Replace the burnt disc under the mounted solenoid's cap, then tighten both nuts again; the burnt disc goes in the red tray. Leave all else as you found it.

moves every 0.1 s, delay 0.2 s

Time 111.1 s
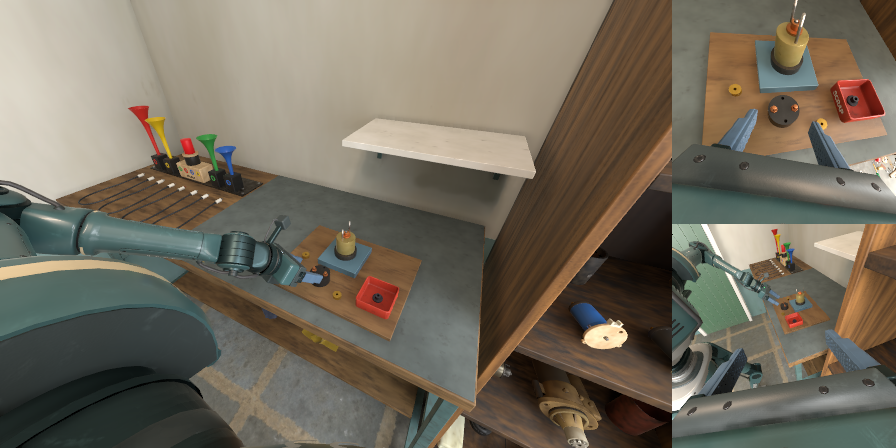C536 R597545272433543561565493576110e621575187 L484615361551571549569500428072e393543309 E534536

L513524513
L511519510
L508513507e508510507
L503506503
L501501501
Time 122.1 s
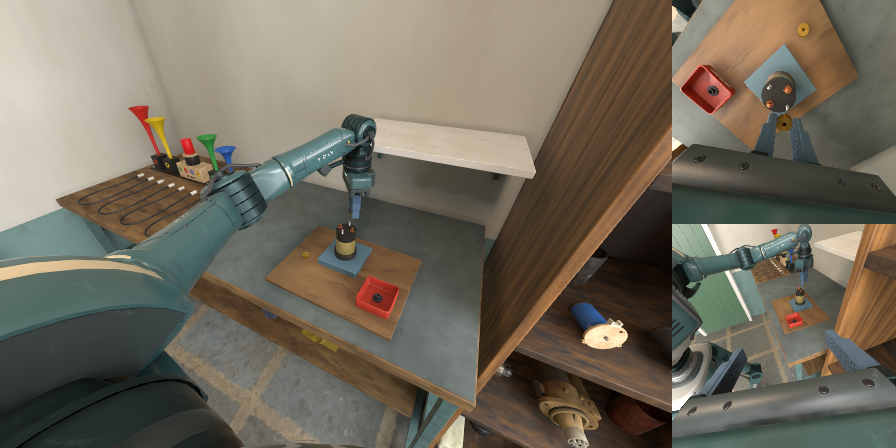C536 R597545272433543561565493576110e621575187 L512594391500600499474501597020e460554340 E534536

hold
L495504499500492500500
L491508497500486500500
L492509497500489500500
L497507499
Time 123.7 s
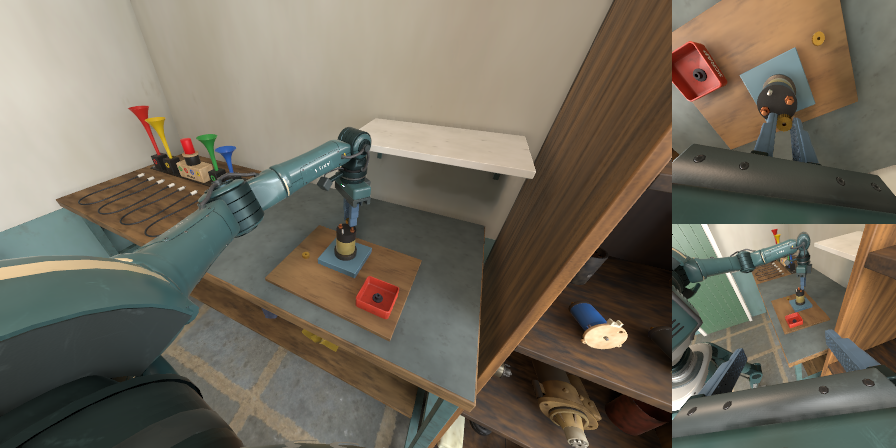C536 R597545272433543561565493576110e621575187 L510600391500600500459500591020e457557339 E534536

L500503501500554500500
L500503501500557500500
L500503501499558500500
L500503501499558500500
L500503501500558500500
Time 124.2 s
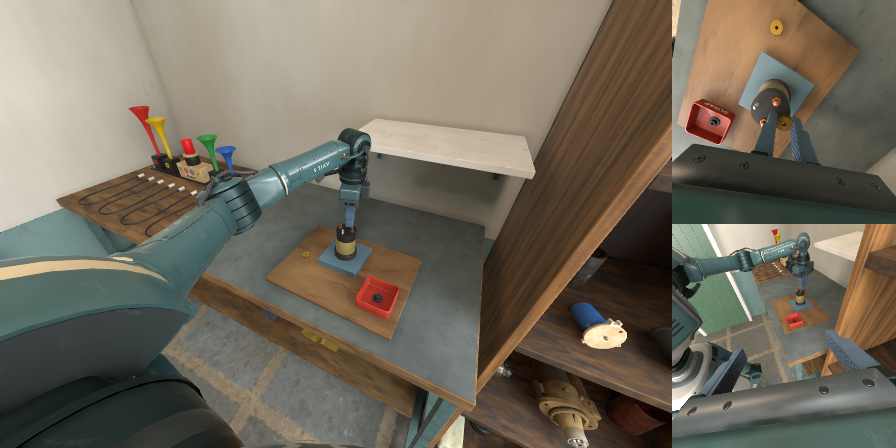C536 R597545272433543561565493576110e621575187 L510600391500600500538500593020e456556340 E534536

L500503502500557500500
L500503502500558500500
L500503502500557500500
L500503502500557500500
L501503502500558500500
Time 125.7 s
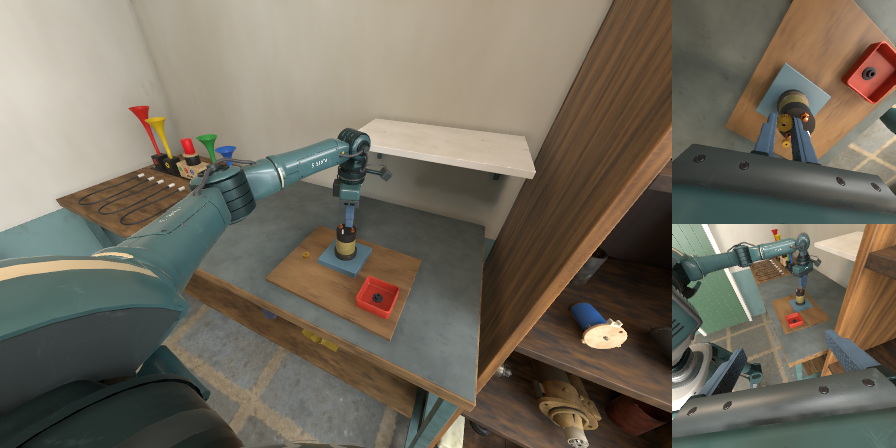C536 R597545272433543561565493576110e621575187 L510600391500600500468500405020e454551341 E534536

L501504500499558500500
L501504500499558500500
L501504500499558500500
L501504500499558501500
L501504500499558501500
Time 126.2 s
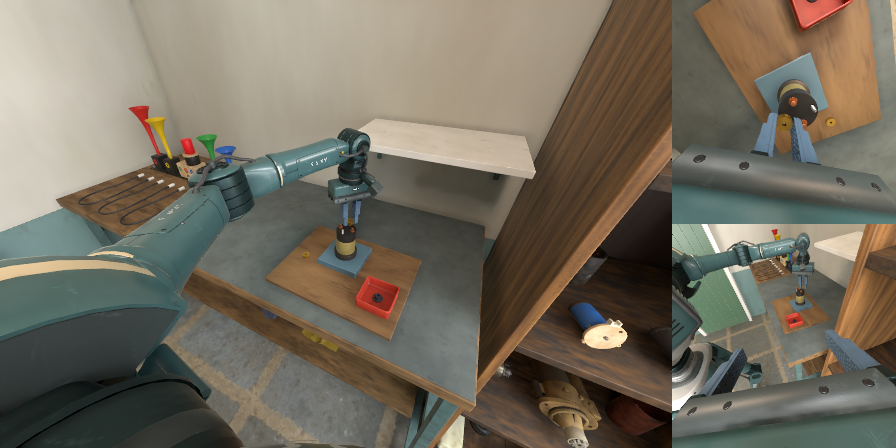C536 R597545272433543561565493576110e621575187 L510600391501600500402501479020e454550341 E534536

L500504500499554501500
L500504500500534500500
L500504500500514500500
hold
hold
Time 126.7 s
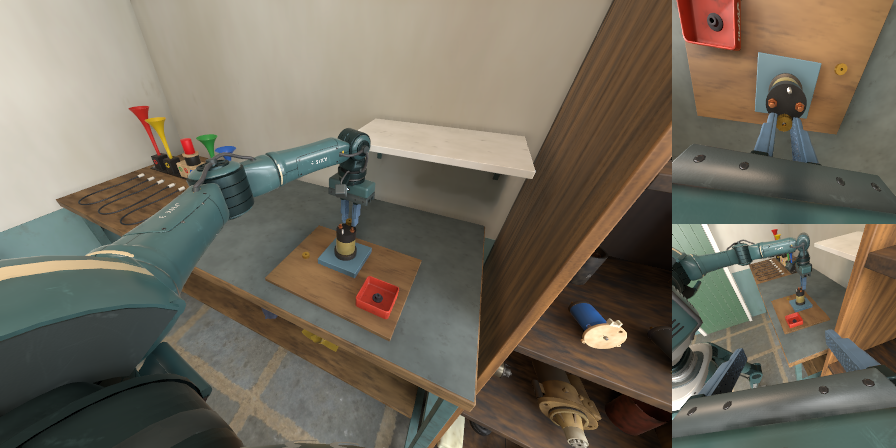C536 R597545272433543561565493576110e621575187 L510600391501600500418500557020e454549341 E534536

L500504500500500501510
L500504500500500501507
hold
hold
L500498500
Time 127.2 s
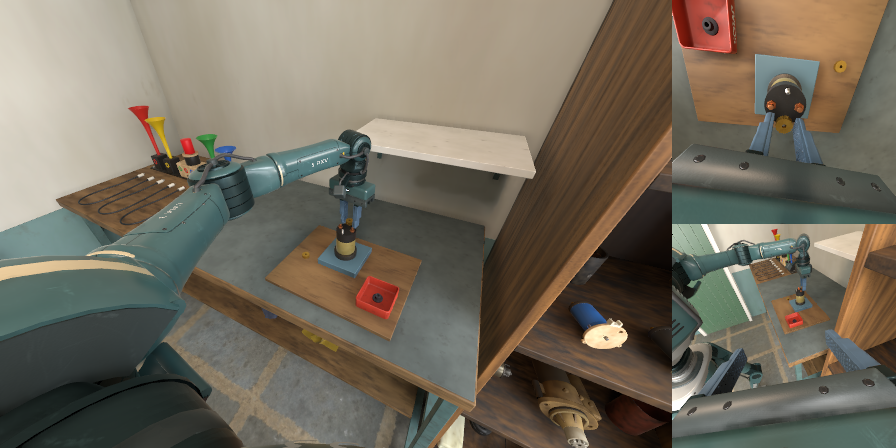C536 R597545272433543561565493576110e621575187 L510602391500600500418500558027e454549340 E534536

L500494500
L500491500500497500500
L500493500500478499500
L500497500500456499500
L499500500500445500500
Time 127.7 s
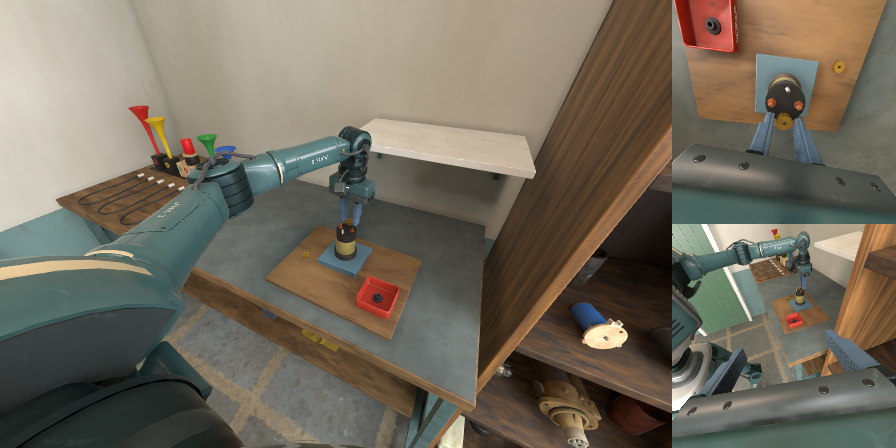C536 R597545272433543561565493576110e621575187 L510599391500600500412500548027e454548341 E534536

L500501500500444500500
L500500500500443500500
L500500500501443500500
L500500500501443500500
L500500500500443500500
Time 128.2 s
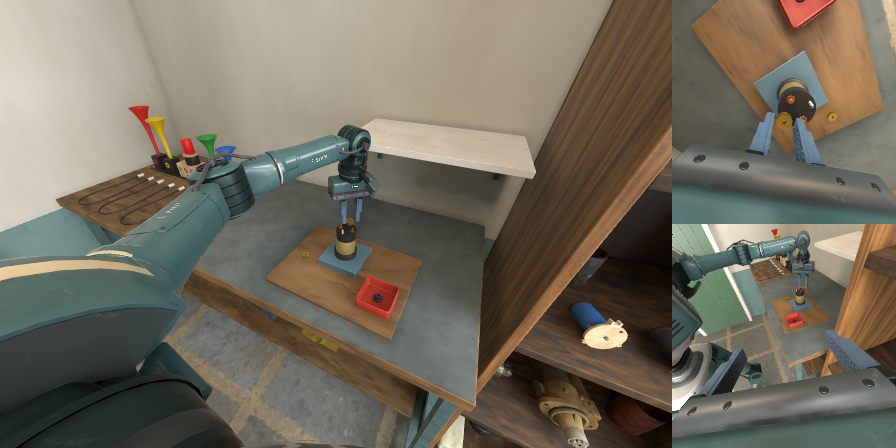C536 R597545272433543561565493576110e621575187 L510599391500600500413500451027e454549340 E534536

L500500500500442500500
L500501500501444500500
L500500500501443500500
L500500500501443500500
L500500500500443500500
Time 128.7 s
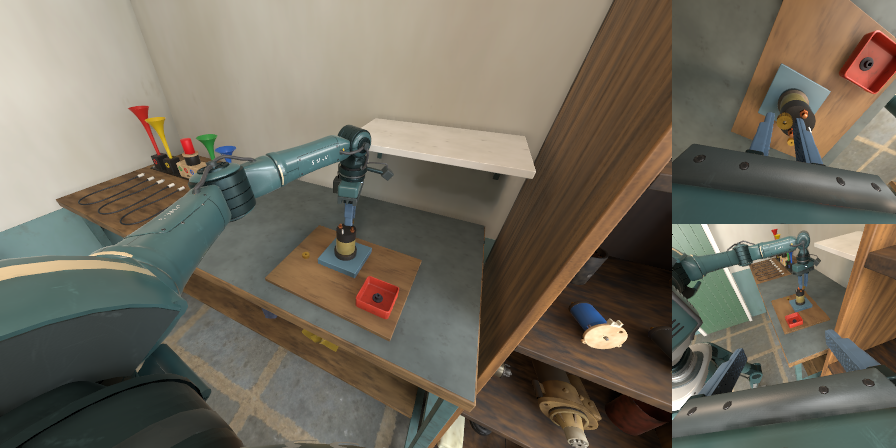C536 R597545272433543561565493576110e621575187 L510599391500600500487500401027e455550340 E534536

L501500499500443499500
L500500500501443500500
L500500500501444500500
L500500500501443500500
L500500500500443500500
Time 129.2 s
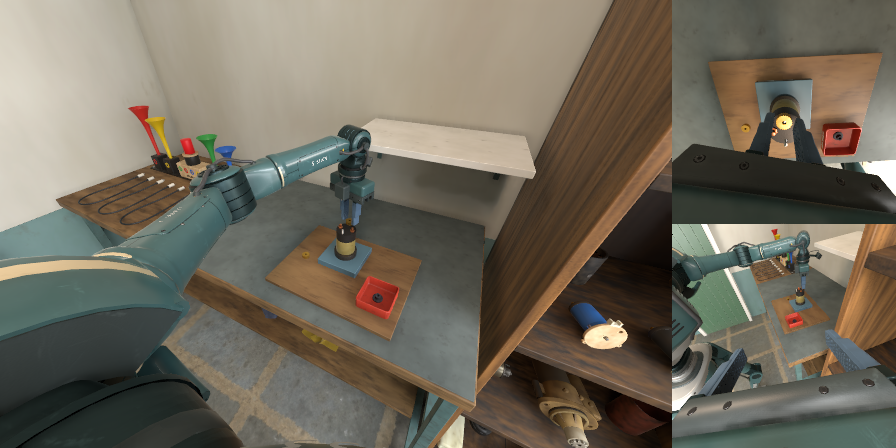C536 R597545272433543561565493576110e621575187 L510599391500600500584500446027e455551340 E534536

L500500500500444500500
L500500500501444500500
L500500500501443500500
L500500500500443500500
L500500500500443500500
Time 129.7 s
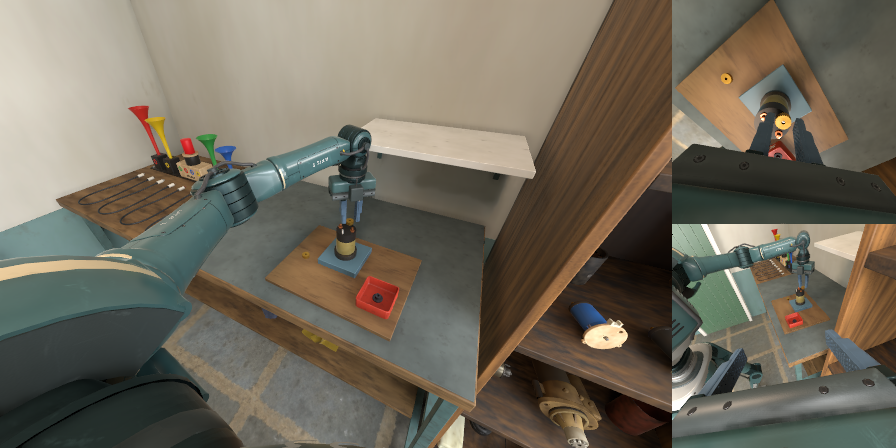C536 R597545272433543561565493576110e621575187 L510599391500600500594500535027e455552340 E534536

L500500500501444500500e502507499
L500500500501443500500
L500500500500443499500
L500500500500443499500
L500501500500446500500
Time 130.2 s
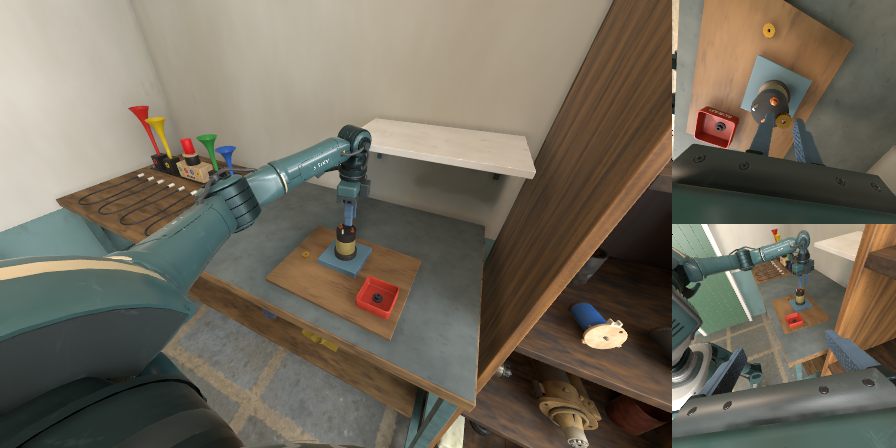C536 R597545272433543561565493576110e621575187 L510599391500600500509500600027e456556340 E534536

L500503500500466500500
L500505500500487500500
L500504500
hold
hold
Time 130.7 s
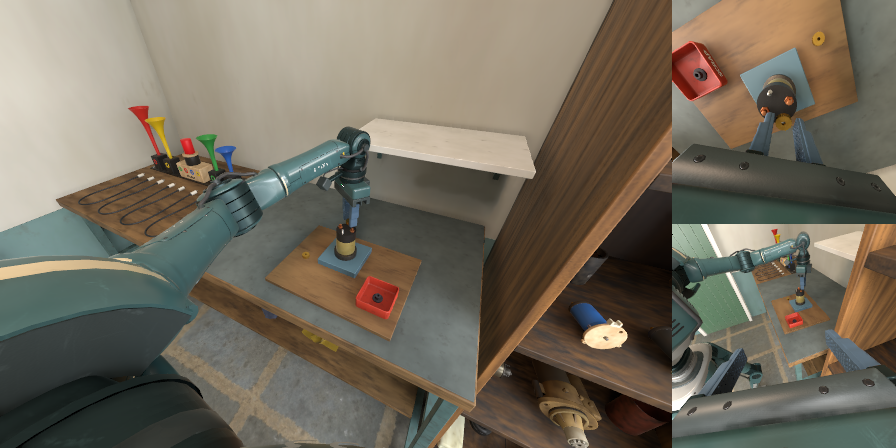C536 R597545272433543561565493576110e621575187 L510600391500600500458500591027e456557339 E534536

L500500500500500500473
hold
hold
hold
L500500501500504500500
L500500501500523500500
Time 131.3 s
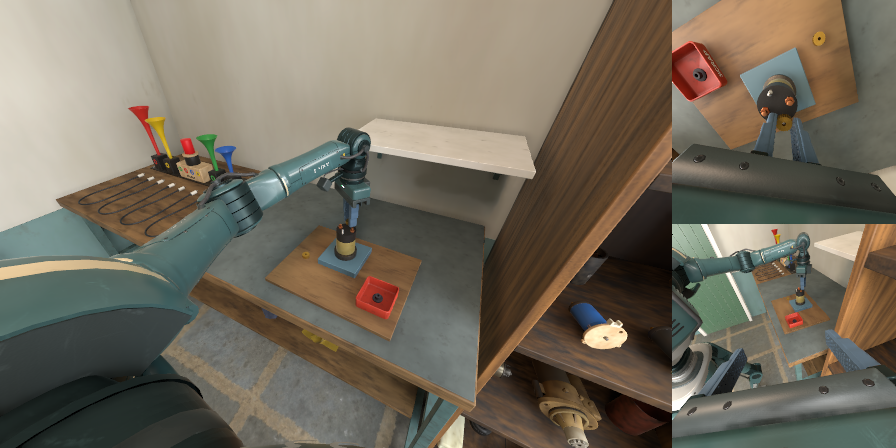C536 R597545272433543561565493576110e621575187 L510600391500600500458500591020e456557339 E534536

L500500501500544500500
L500500501500554500500
L500500501500557500500
L500500501500557500500
L500500501500558500500
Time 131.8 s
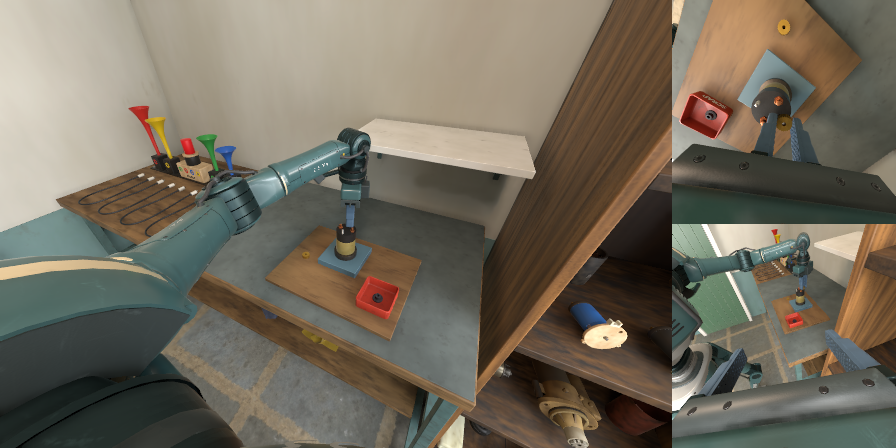C536 R597545272433543561565493576110e621575187 L510600391500600500528500596020e456556340 E534536

L500500501500558501500
L500500501500557501500
L500500501499558500500
L500501501499557500500
L500501501500558500500
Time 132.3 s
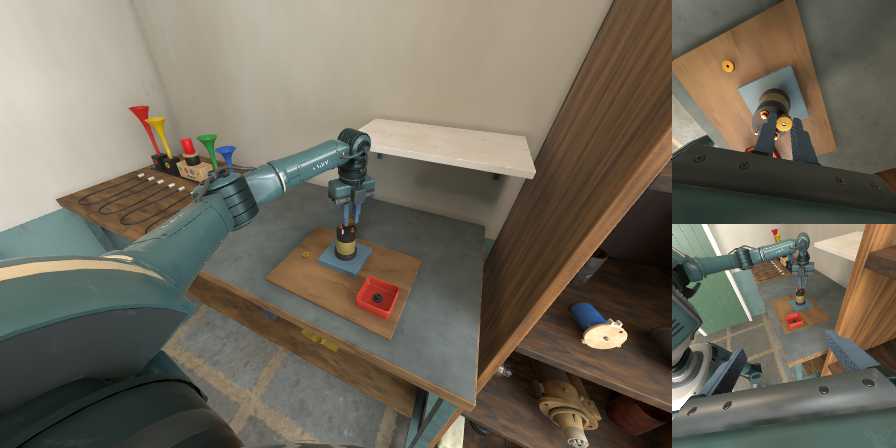C536 R597545272433543561565493576110e621575187 L510600390500600500597500526020e455554340 E534536

L500501501500557500500
L500501501500558500500
L500501501500558500500
L501501501500557500500
L501501501500557500500
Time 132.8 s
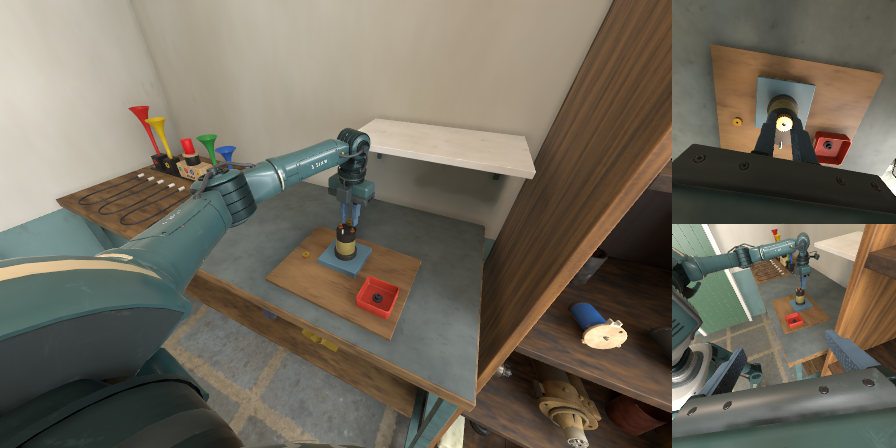C536 R597545272433543561565493576110e621575187 L510600391500600500571500429020e454552340 E534536

L501501501500558501500
L501501501500557501500
L501501501499557500500
L501501500499556500500
L501501500499558500500
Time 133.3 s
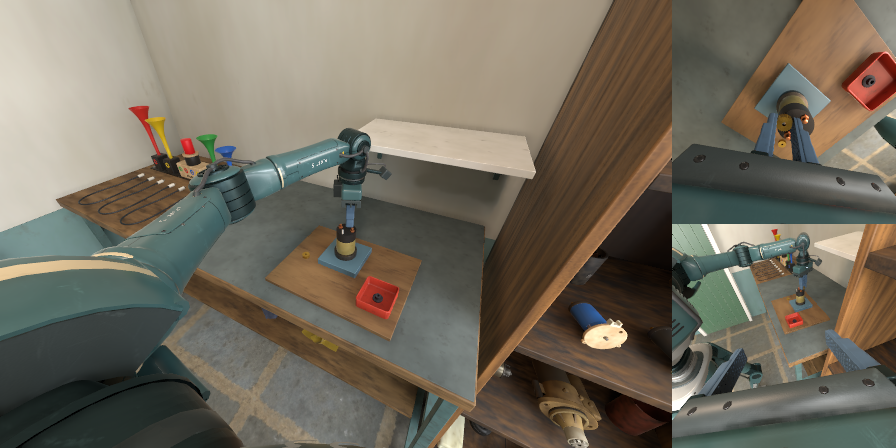C536 R597545272433543561565493576110e621575187 L510600391500600500477500403020e454551340 E534536

L501501500499558500500
L501501500499557500500
L500501500499557500500
L500501500499557501500
L500501500499558501500
